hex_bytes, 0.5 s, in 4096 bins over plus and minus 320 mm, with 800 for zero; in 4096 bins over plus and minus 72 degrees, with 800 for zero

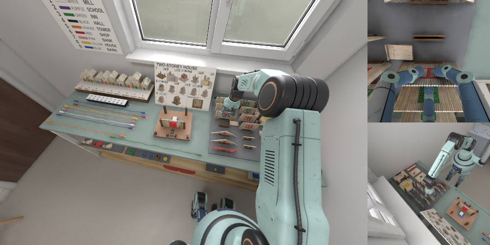R 288 661 497, 1 100 0, -77 0 64, 22, tips 0 -19 146, 16 9 147, -17 10 146. Base. Camera 1478, 0 84 54, 100 0 0

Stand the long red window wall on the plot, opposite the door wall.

800800800800800800F958008408007C87E180182F7E1800800800800
